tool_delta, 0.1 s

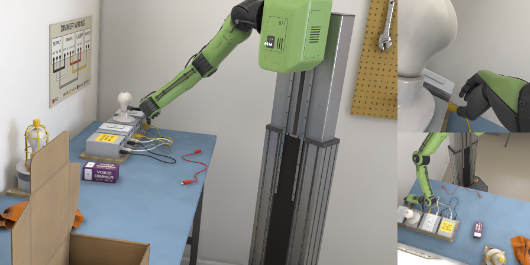R -161 636 2186, -6 83 55, 16 -53 83, 21, tips 14 29 124, 23 65 126, 6 65 125, -10 42 61. Base. Camera 701, 3 30 95, 100 -9 0

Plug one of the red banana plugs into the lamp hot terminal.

R456506475495502493502t500499500i500501500m500501500r500499505 B500500500
